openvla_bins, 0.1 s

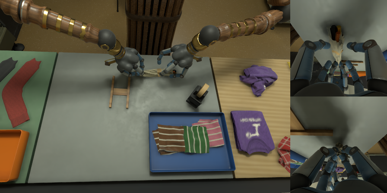R -34 -140 870, 45 33 83, 63 -77 -3, 3, tips 0 -10 180, 13 4 180, -2 13 177, -15 2 179. L 118 -155 868, -54 37 76, 67 73 12, 80, tips 0 50 179, 49 0 179, 0 -50 179, -49 0 179. Base. Camera 800, 7 -37 -93

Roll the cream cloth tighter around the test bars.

127 129 129 128 128 128 0 128 128 128 128 128 128 128 128 128 128 128 128 134 126 126 128 123 128 105 128 128 128 128 128 128 128 128 128 128 128 128 128 128 128
